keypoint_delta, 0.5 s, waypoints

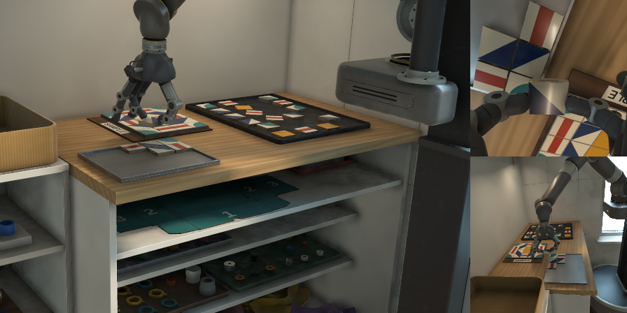R -190 434 1656, -2 100 2, -82 -3 57, 41, tips 0 -34 158, 30 95 176, 0 30 161, -30 95 176. Base. Camera 498, 1 30 95, 100 -4 0

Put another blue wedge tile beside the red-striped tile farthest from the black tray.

R440523410480499503519499503t500507497i500500500m500488496r500500500
